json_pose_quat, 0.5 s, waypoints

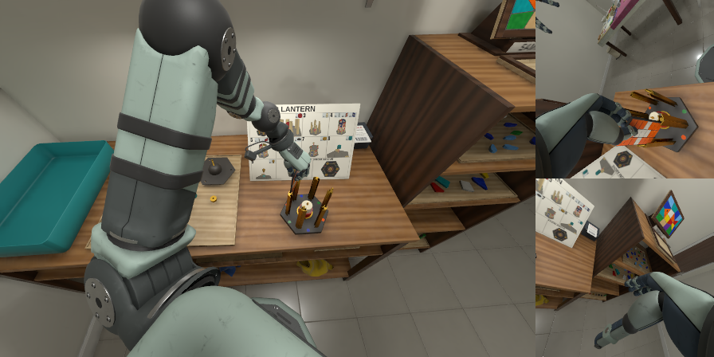R 404 -253 422, 1 0 -100, 100 0 1, 81, tips 13 -10 103, 18 89 104, 3 90 105, -11 90 102. L 467 172 217, 15 3 -99, -3 100 3, 0, tips 12 -32 105, 19 -46 105, 4 -44 105, -8 -36 47. Base. Head 33 53. Camera 116 40 684, 51 33 -80, 55 -84 0
{"right": {"position": [0.404, -0.253, 0.422], "rotation": [0.002, 0.707, 0.707, 0.002], "gripper": 0.081, "thumb": [0.013, -0.010, 0.103], "index": [0.018, 0.089, 0.104], "middle": [0.003, 0.090, 0.105], "ring": [-0.011, 0.090, 0.102]}, "left": {"position": [0.467, 0.172, 0.217], "rotation": [0.076, -0.016, 0.997, 0.015], "gripper": 0.000, "thumb": [0.012, -0.032, 0.105], "index": [0.019, -0.046, 0.105], "middle": [0.004, -0.044, 0.105], "ring": [-0.008, -0.036, 0.047]}, "base": [0.000, 0.000, 0.000], "head": [0.578, 0.920]}

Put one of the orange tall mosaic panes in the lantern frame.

{"right": {"position": [0.404, -0.252, 0.422]}, "left": {"position": [0.466, 0.173, 0.152], "rotation": [0.074, -0.016, 0.997, 0.016], "thumb": [0.012, -0.053, 0.096], "index": [0.017, -0.036, 0.101], "middle": [0.004, -0.031, 0.097]}}
